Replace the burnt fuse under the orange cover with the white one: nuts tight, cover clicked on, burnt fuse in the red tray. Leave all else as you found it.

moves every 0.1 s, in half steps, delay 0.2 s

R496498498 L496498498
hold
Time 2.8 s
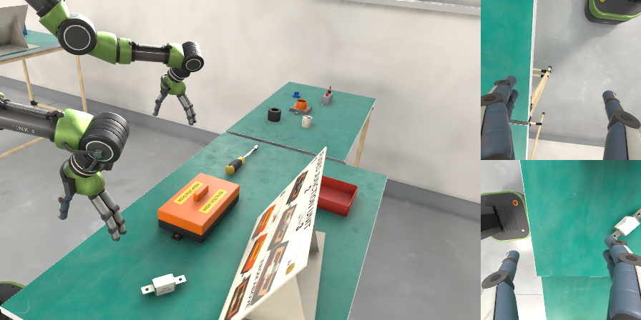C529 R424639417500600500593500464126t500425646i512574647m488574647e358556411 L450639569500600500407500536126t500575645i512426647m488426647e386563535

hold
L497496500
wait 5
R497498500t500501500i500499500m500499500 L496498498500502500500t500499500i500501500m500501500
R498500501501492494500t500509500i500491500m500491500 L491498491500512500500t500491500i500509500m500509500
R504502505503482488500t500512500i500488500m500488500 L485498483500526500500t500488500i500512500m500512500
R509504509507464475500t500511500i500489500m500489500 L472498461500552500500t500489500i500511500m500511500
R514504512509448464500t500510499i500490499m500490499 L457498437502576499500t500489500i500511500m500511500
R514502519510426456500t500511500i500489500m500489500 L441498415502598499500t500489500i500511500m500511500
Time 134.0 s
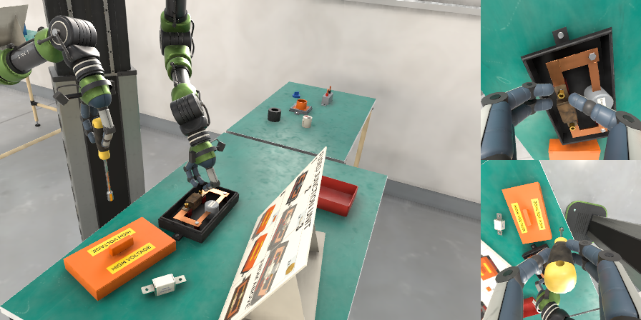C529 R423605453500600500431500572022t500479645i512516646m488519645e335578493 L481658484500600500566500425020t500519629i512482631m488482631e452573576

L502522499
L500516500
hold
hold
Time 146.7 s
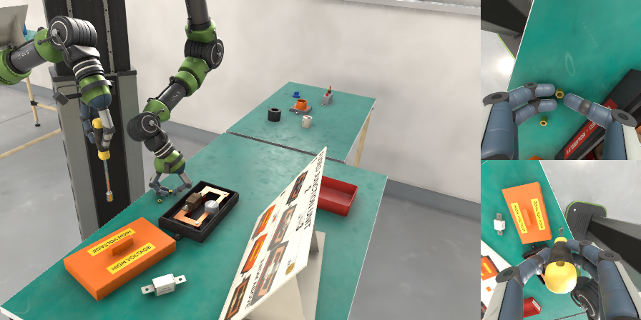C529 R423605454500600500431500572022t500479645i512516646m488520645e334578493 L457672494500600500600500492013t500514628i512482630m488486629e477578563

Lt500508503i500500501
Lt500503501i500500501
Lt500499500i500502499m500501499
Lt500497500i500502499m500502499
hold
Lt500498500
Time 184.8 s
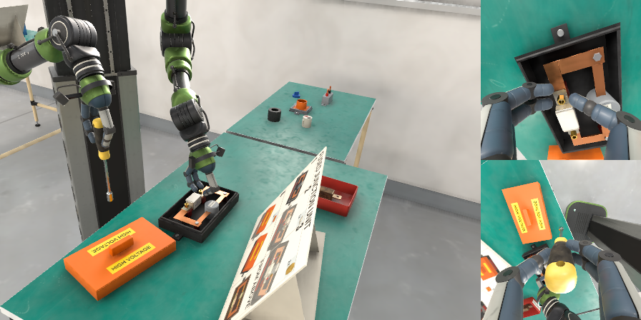C529 R423605454500600500431500572022t500479645i512516646m488520645e334578493 L481662484500600500566500425020t500519629i512482631m488482631e452574575

R584504521500482500500 L466440507488466511500t500504501i500495500m500495500
R606506527500474500500 L444450511482446516500t500513501i500487500m500487500
R618506530497468500500 L426468514475432520500t500519508i500481507m500481507
R618506530497466500500 L419486514471426518500i500485507m500485507
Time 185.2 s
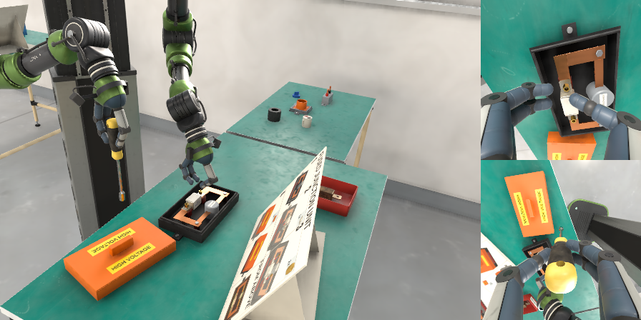C529 R433606456500600500426500568022t500479645i512516646m488520645e341580489 L477655484497600496574500433024t500521629i512480631m488480631e454572579

R612504528497466500500 L421494513468424513500i500491506
R606504527499468498500 L423498509467426512500i500497502
R602506525499470498500 L423500509469430508500
R598508523499472498500 L423500509472438506500
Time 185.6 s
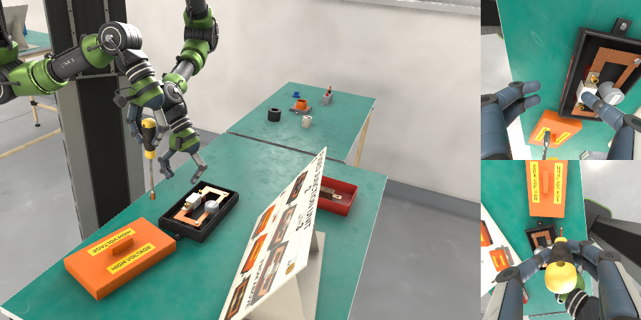C529 R452607461499600498415501553022t500479645i512516646m488520645e356583484 L464652487493597478595500468059t500539637i512463638m488463638e473569583

R583514519499476498500 L433500506480454502500
R562522514500482497500 L447500506486468501500
R535524511 L466500505
R516520508
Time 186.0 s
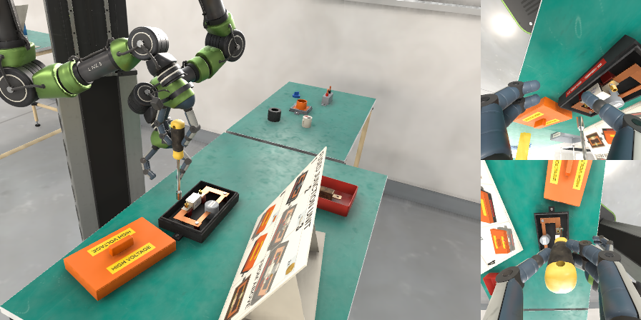C529 R468609464500600497408501539022t500479645i512516646m488520645e370583482 L453652487500592461600500500059t500539637i512462638m488463638e493572568

R504514505500498500500
hold
hold
hold
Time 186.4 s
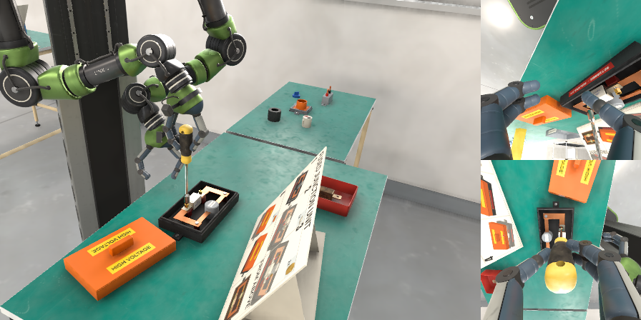C529 R472613465500600497407501536022t500479645i512516646m488520645e373583482 L450652488502591459600500506059t500539637i512462638m488463638e494573562

hold
hold
R496498501 L496498501
hold
hold
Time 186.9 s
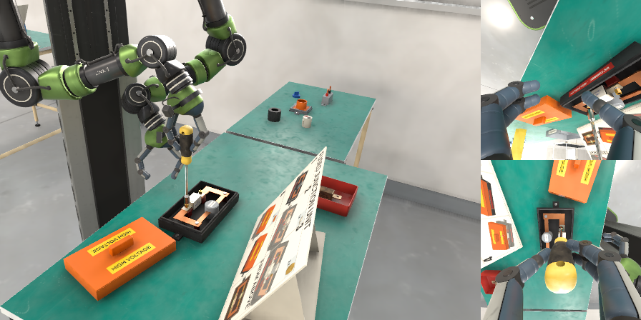C529 R472613465500600497407501536022t500479645i512516646m488520645e373583482 L450652488502591459600500506059t500539637i512462638m488463638e494573562

R496498501
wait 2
R498500501502500499500
R498502501504500499500
R497510500
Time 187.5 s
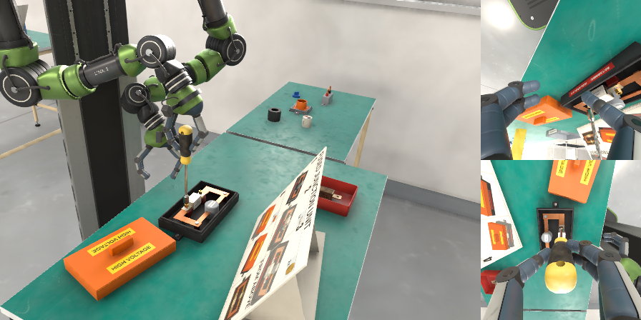C529 R471613465500600497407501536022t500479645i512516646m488520645e373583482 L450652488502591459600500506059t500539637i512462638m488463638e494573562

R496518501503508500500
R494516502503550500500
R495510504500596500500
R494506505500634500500
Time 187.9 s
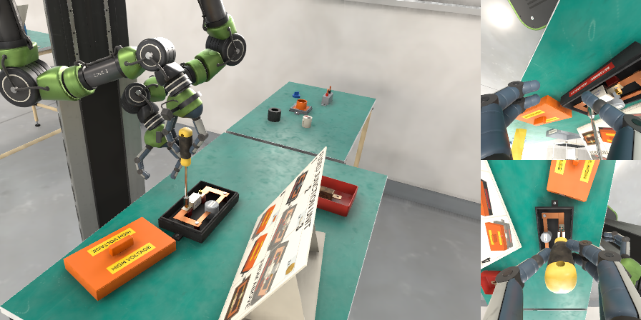C529 R471615465500600499408500538022t500479645i512516646m488520645e373583482 L450652488502591459600500506059t500539637i512462638m488463638e494573562

R496506505500650500500
R498506504499656498500
R500504503498650501500
R498496501497610502500
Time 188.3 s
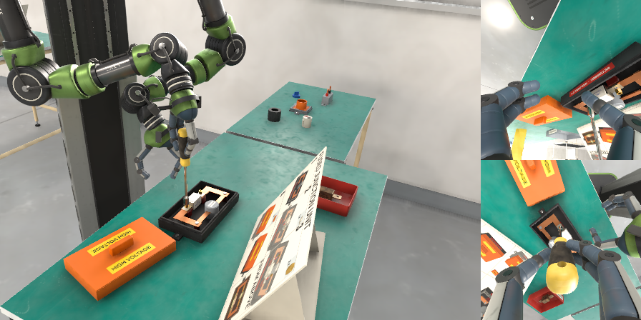C529 R471615466500600501455499589022t500479645i512516646m488520645e378582483 L450652488502591459600500506059t500539637i512462638m488463638e494573562

R497488500498554501500
R497486500498474501500
R497488500500410500500
R496494498500368500500
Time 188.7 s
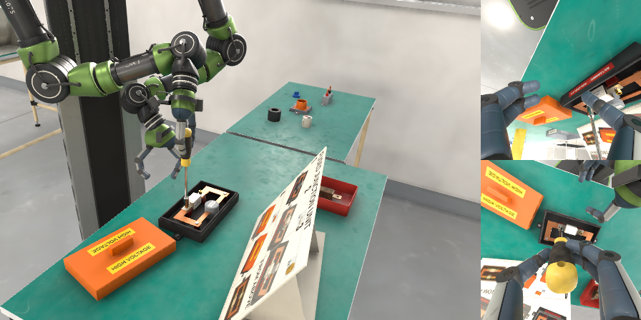C529 R471614466500600500509500600022t500479645i512516646m488520645e388580483 L450652488502591459600500506059t500539637i512462638m488463638e494573562

R498496497500352500500
R499496496499346498500
R502498496498352497500
R502506496499394496500
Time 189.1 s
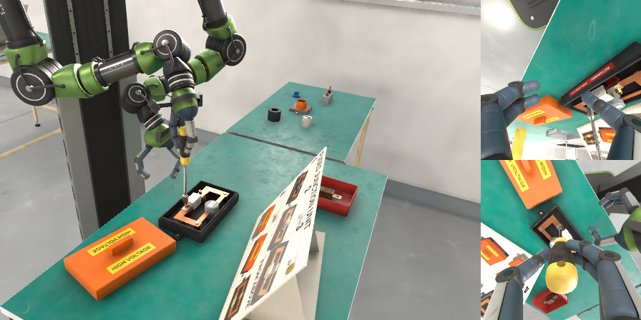C529 R471614466498600501442499581022t500479645i512516646m488520645e380582483 L450652488502591459600500506059t500539637i512462638m488463638e494573562

R502514499499450496500
R498512501500526497500
R495508504502590499500
R494506505500632500500
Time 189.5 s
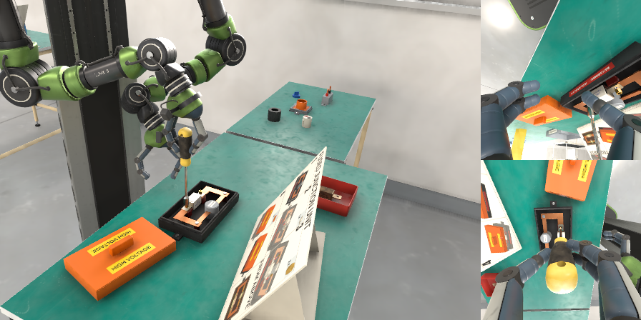C529 R471615465500600499408500540022t500479645i512516646m488520645e373583482 L450652488502591459600500506059t500539637i512462638m488463638e494573562

R496506505499650498500
R498506504497658500500
R500504503497650500500
R498504501498610501500t500526488m500477491
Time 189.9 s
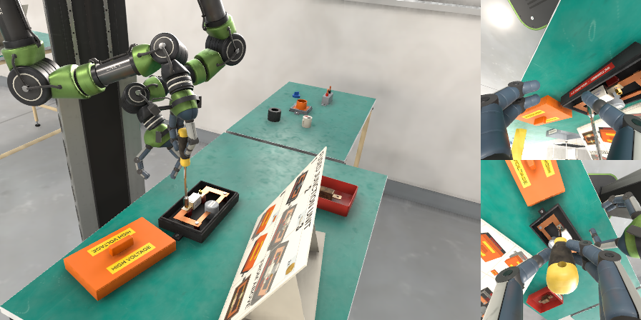C529 R471615466500600501455499589022t500479644i512516646m488520645e378582483 L450652488502591459600500506059t500539637i512462638m488463638e494573562

R498504501498562501500
R497504500
hold
hold
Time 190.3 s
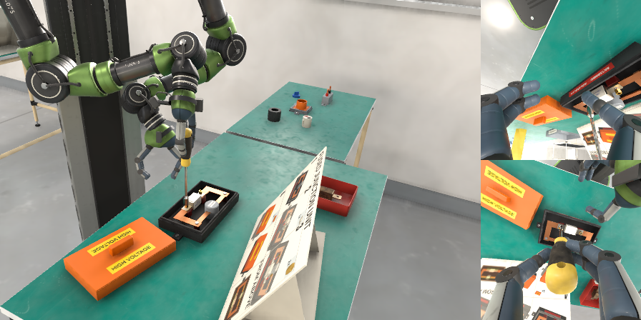C529 R471615466500600500511500599022t500479645i512516646m488520645e388580483 L450652488502591459600500506059t500539637i512462638m488463638e494573562

hold
R497496500
R497488500500494500500
R499488498500452497500
R499490498500404497500
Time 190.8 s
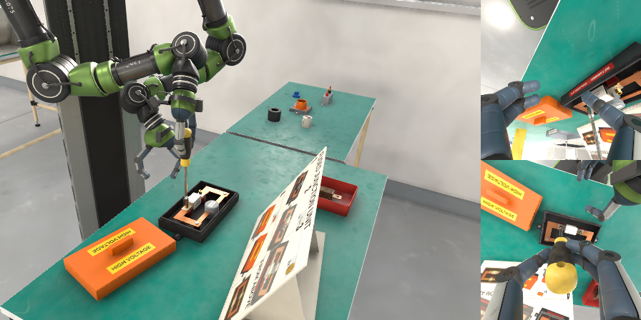C529 R471615466500600500512500599022t500479645i512516646m488520645e389580483 L450652488502591459600500506059t500539637i512462638m488463638e494573562

R496494498500366500500
R496496498499352498500
R498496497499346498500
R502498496499354496500
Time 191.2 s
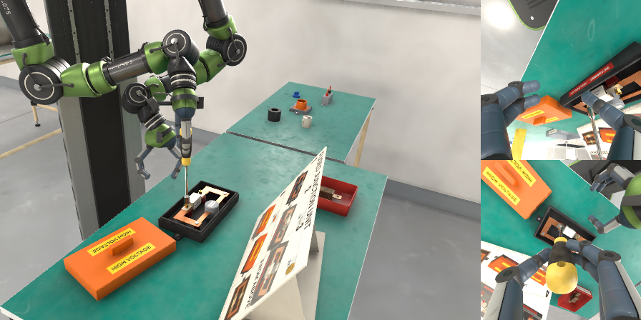C529 R471614466500600501471499596022t500479645i512516646m488520645e383581483 L450652488502591459600500506059t500539637i512462638m488463638e494573562

R504506495499394496500
R503514498499450496500
R498514501500526497500
R495508504502590499500
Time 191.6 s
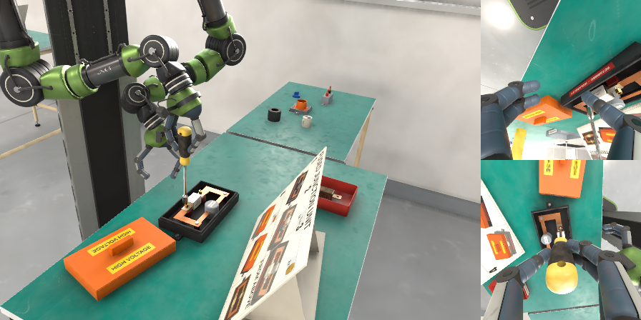C529 R471614465499600500411499545022t500479645i512516646m488520645e374583482 L450652488502591459600500506059t500539637i512462638m488463638e494573562

R494506505500632500500
R495506504499652498500
R498506504497658500500
R498504504497652500500
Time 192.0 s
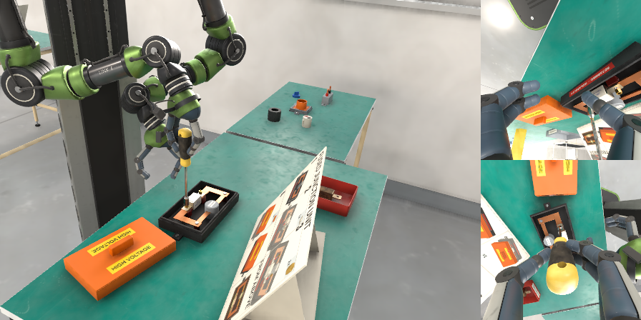C529 R471615466500600501429499570022t500479644i512516646m488520645e376582482 L450652488502591459600500506059t500539637i512462638m488463638e494573562

R500496503498610501500
R497488500498554501500
R497488500498476501500
R496488498500412500500
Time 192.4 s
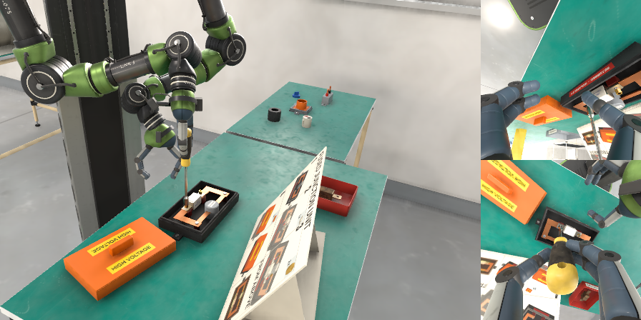C529 R471615466501600500502500600022t500479644i512516646m488520645e387580483 L450652488502591459600500506059t500539637i512462638m488463638e494573562

R496494498500368500500
R498496497500350500500
R499498496499346498500
R502498496499354496500
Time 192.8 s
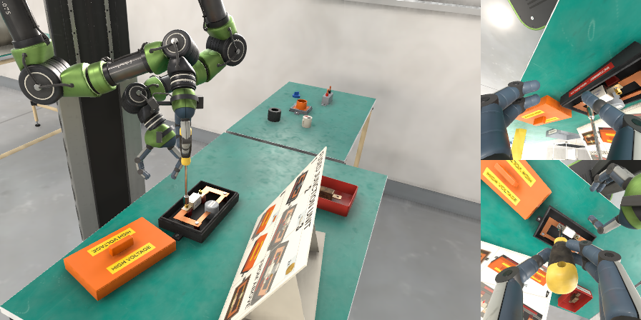C529 R471614466500600501471499596022t500479644i512516646m488520645e383581483 L450652488502591459600500506059t500539637i512462638m488463638e494573562

R502506496499394496500
R502512499499450496500
R498512501500528497500
R495508504502590499500
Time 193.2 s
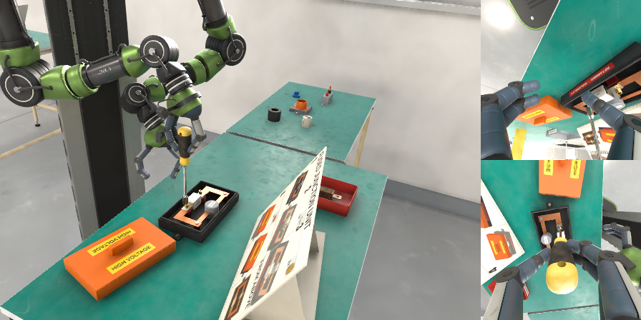C529 R471614465499600500411499545022t500479644i512516646m488520645e374583482 L450652488502591459600500506059t500539637i512462638m488463638e494573562

R494506505500632500500
R495506504499650498500
R498506504497658500500
R500504503497652500500
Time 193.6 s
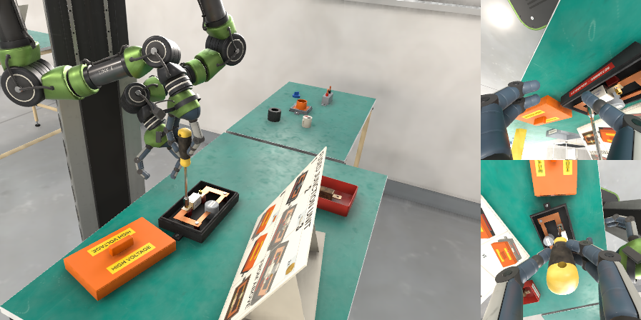C529 R471615466500600501429499570022t500479644i512516646m488520645e376582482 L450652488502591459600500506059t500539637i512462638m488463638e494573562

R500496503498610501500
R497488500498554501500
R497488500498476501500
R498488497500412500500
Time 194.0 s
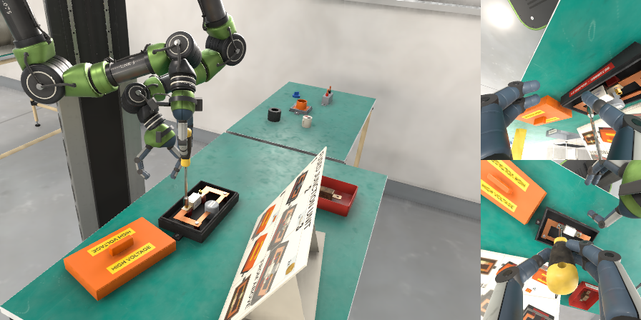C529 R471615466501600501502499600022t500479644i512516646m488520645e387580483 L450652488502591459600500506059t500539637i512462638m488463638e494573562

R496494498500370500500
R498496497499352498500
R499496496499346498500
R502498496499352496500
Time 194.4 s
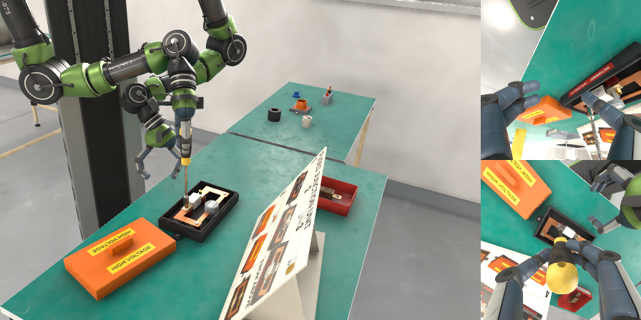C529 R471614466500600501471499596022t500479644i512516646m488520646e383581483 L450652488502591459600500506059t500539637i512462638m488463638e494573562

R502506496499394496500
R502514499499450496500
R498512501500528497500
R495508504502590499500
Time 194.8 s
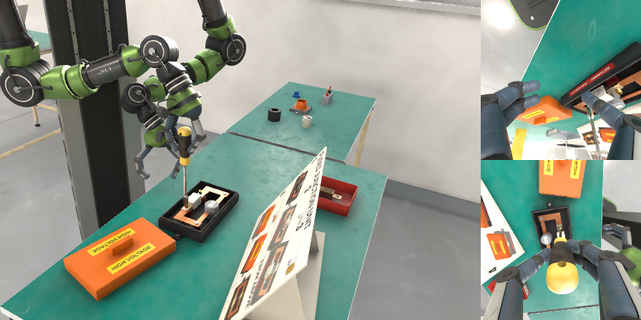C529 R471614465499600500410499545022t500479644i512516646m488520646e374583482 L450652488502591459600500506059t500539637i512462638m488463638e494573562

R494506505500632500500
R495506504499650498500
R498506504497658500500
R500504503497652500500
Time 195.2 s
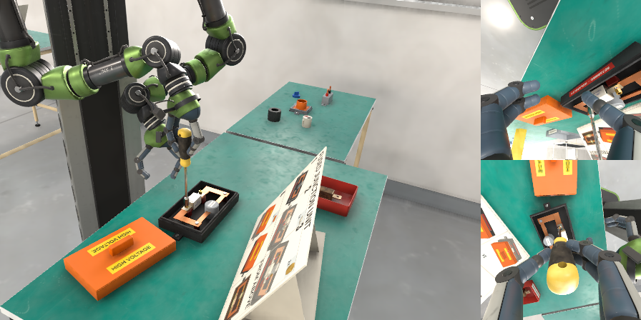C529 R471615466500600501429499570022t500479644i512516646m488520646e376582482 L450652488502591459600500506059t500539637i512462638m488463638e494573562

R500496503498610501500
R498488501498554501500
R497488500498476501500
R498488497500412500500
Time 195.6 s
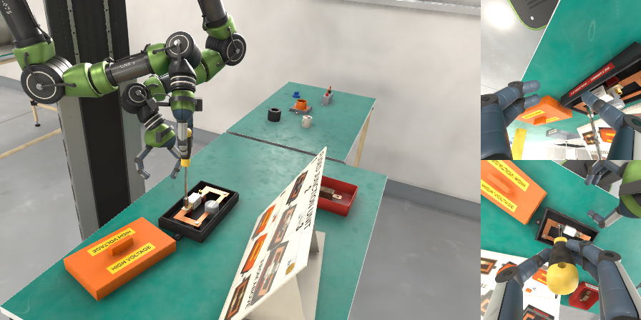C529 R471615466501600500502500600022t500479644i512516646m488520646e387580483 L450652488502591459600500506059t500539637i512462638m488463638e494573562

R495494496500370500500
R496496495500352500500t500526490m500476490
R499496496499346498500
R503498498499352496500
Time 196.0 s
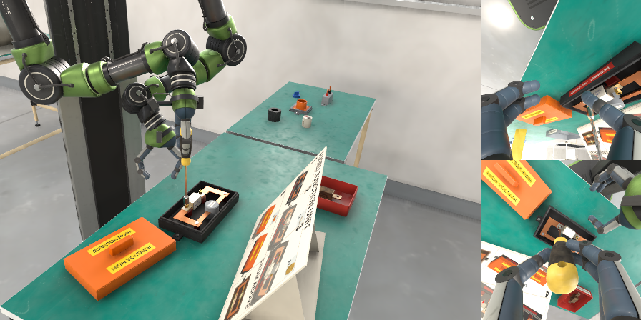C529 R471614466500600501471499596022t500479644i512516646m488520646e383581483 L450652488502591459600500506059t500539637i512462638m488463638e494573562

R503506498499394496500
R502514499499450496500
R498512501500528497500
R495508504502590499500
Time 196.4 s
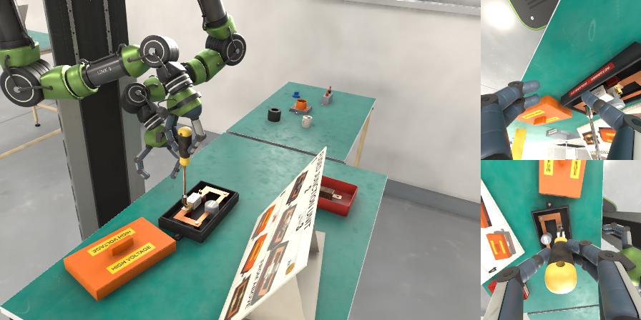C529 R471614465499600500410499545022t500479645i512516646m488520645e374583482 L450652488502591459600500506059t500539637i512462638m488463638e494573562

R494506505500632500500
R495506504499650498500
R498506504497658500500
R500504503497652500500
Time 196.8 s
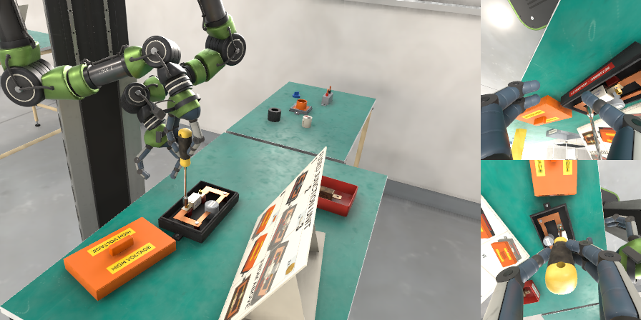C529 R471615466500600501429499570022t500479645i512516646m488520645e376582482 L450652488502591459600500506059t500539637i512462638m488463638e494573562

R498496501498610501500
R497488500498554501500
R499488498498476501500
R498490497500412500500
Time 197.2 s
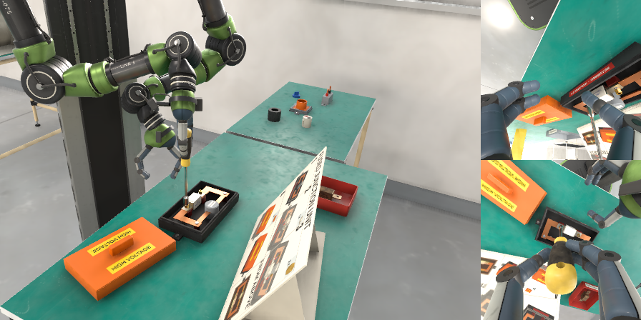C529 R471615466501600500502500600022t500479645i512516646m488520645e387580483 L450652488502591459600500506059t500539637i512462638m488463638e494573562

R496494498500370500500
R496496498500352500500
R499496496499346498500t500527488
R502498496499352496500
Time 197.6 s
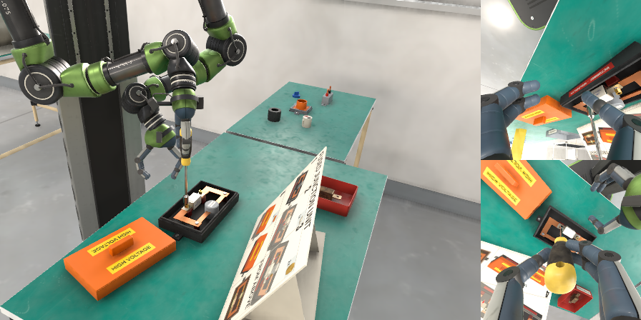C529 R471614466500600501471499596022t500479645i512516646m488520645e383581483 L450652488502591459600500506059t500539637i512462638m488463638e494573562

R505506496499394496500
R503514498499450496500
R498512501500528497500
R495508504502590499500
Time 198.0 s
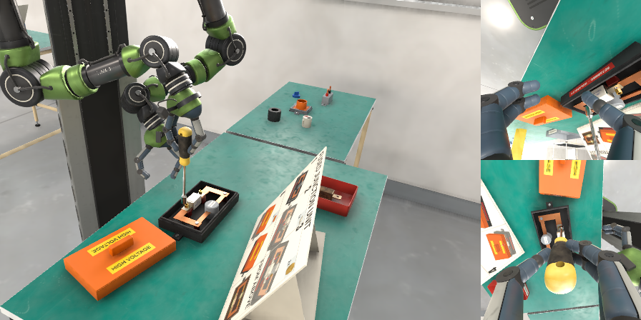C529 R471614465499600500410499545022t500479645i512516646m488520645e374583482 L450652488502591459600500506059t500539637i512462638m488463638e494573562

R494506505500632500500
R495506504499652498500
R498506504497658500500
R500506503497652500500
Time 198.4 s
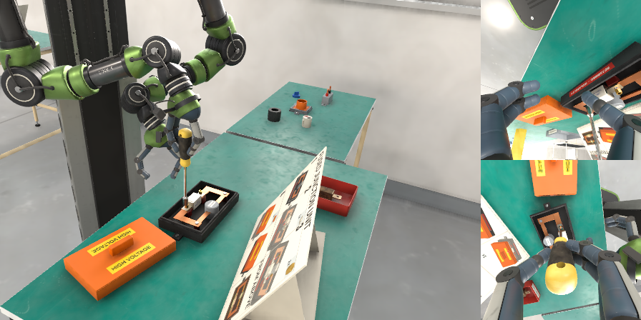C529 R471615466500600501429499570022t500479645i512516646m488520645e376582482 L450652488502591459600500506059t500539637i512462638m488463638e494573562

R498506501498610501500
R497504500498562501500
hold
hold
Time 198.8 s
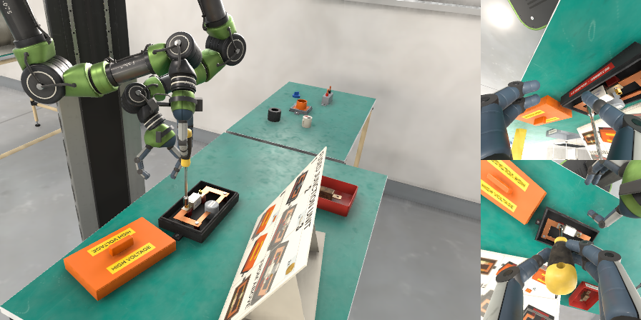C529 R471615466501600500502499600022t500479645i512516646m488520645e387580483 L450652488502591459600500506059t500539637i512462638m488463638e494573562

hold
hold
R497496500497502500500
R497488500497494500500
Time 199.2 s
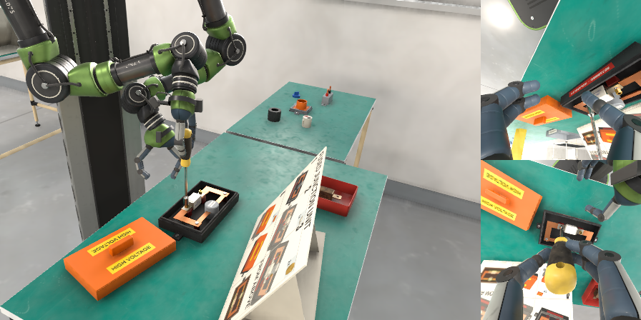C529 R471615466501600500512500599022t500479645i512516646m488520645e389580483 L450652488502591459600500506059t500539637i512462638m488463638e494573562

R499488498499452498500
R499490498500404497500
R496494498500368497500
R496496498499352498500
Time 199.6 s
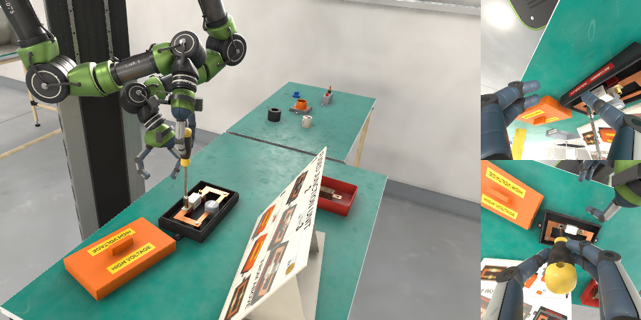C529 R471614466501600500506500600022t500479645i512516646m488520645e388580483 L450652488502591459600500506059t500539637i512462638m488463638e494573562

R498496497499346498500
R502498496499352496500
R504506495499394496500
R503514498501450494500
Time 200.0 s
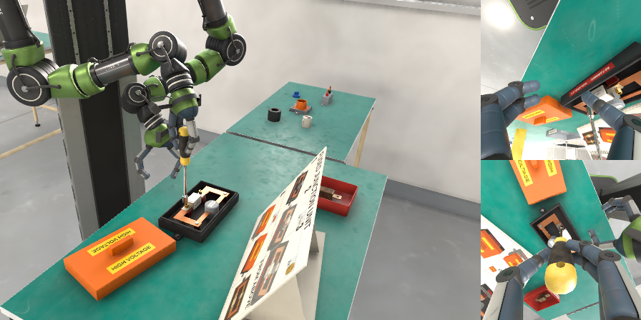C529 R471614466499600501433499574022t500479645i512516646m488520645e376582482 L450652488502591459600500506059t500539637i512462638m488463638e494573562

R500514500500528497500
R495508504502590499500
R494506505500632500500
R495506504499650498500
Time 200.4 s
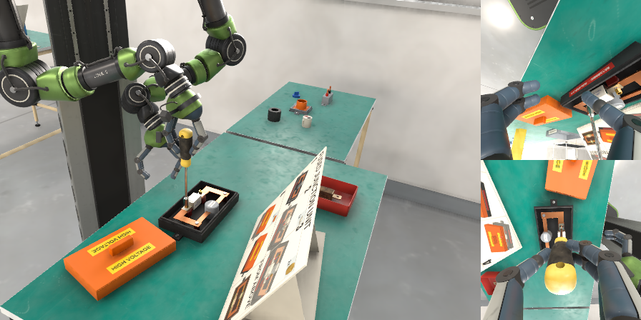C529 R471615465501600501410500543022t500479645i512516646m488520645e372583482 L450652488502591459600500506059t500539637i512462638m488463638e494573562

R498506504497658500500
R500504503497652500500
R500496503498610501500
R498488501498554501500
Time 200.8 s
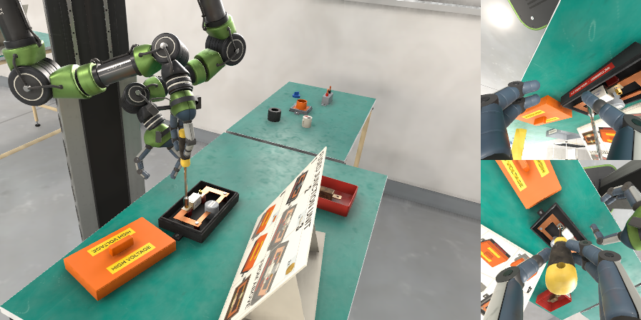C529 R471615466502600501465500594022t500479645i512516646m488520645e380582483 L450652488502591459600500506059t500539637i512462638m488463638e494573562

R497488500498476501500
R496490498498412501500
R495494496500370500500
R496496495500352500500
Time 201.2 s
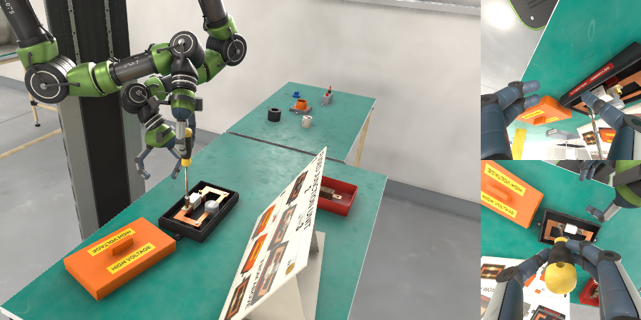C529 R471614466502600500505500600022t500479645i512516646m488520645e387580483 L450652488502591459600500506059t500539637i512462638m488463638e494573562

R499496496500346497500
R502498496499352496500
R505504496499394496500
R503512498499450496500
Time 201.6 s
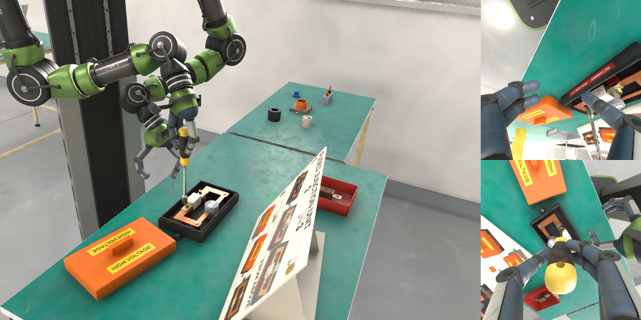C529 R471614466499600501433499574022t500479645i512516646m488520645e376582482 L450652488502591459600500506059t500539637i512462638m488463638e494573562

R498514501500528497500
R495510504502590499500
R494506505500632500500
R495506504500652500500
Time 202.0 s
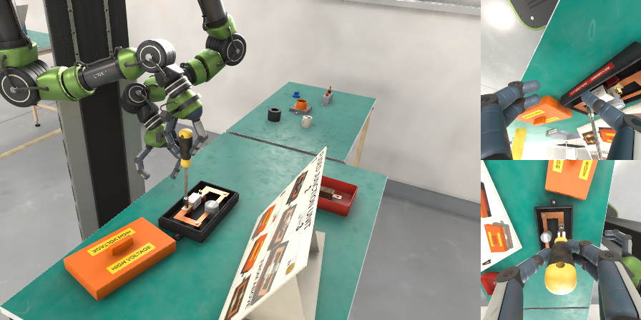C529 R471615465501600501410500543022t500479645i512516646m488520645e373583482 L450652488502591459600500506059t500539637i512462638m488463638e494573562

R498506504497658500500
R500504503497652500500
R500496503496610501500
R498488501498554501500
